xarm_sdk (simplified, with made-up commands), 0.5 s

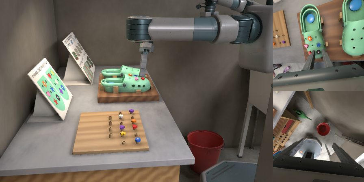R 507 -124 248, 0 0 -100, 0 -100 0, 128. L 469 444 112, -11 22 -97, 84 -50 -21, 30. Base. Camera -581 1276 501, 75 -57 -34, -60 -80 0
right.set_servo_cartesian([507.0, -124.1, 248.3, 179.9, 0.1, 0.0])
right.set_gripper_position(850)
left.set_servo_cartesian([468.7, 443.8, 111.7, -167.8, -7.7, 57.3])
left.set_gripper_position(201)
base.move(0.0, 0.0, 0.0)

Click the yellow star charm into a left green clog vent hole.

right.set_servo_cartesian([507.2, -124.4, 248.1, 180.0, 0.1, 0.0])
left.set_servo_cartesian([433.4, 479.2, 150.9, -168.6, -7.4, 57.4])
